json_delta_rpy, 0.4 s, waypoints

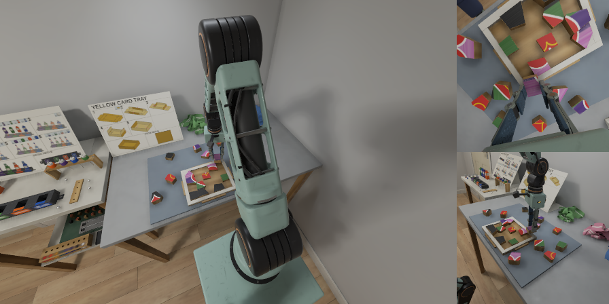R 498 -55 79, 1 0 -100, 33 95 0, 34. Base. Camera -9 103 703, 60 -27 -75, -41 -91 0

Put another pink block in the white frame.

{"arm": {"position": {"x": -29.9, "y": -1.5, "z": -8.1}, "rotation": {"roll": 0.7, "pitch": 0.7, "yaw": 16.1}, "grip": 0.00}, "base": {"forward": 0.1, "left": 0.0, "turn_left": 0.0}}
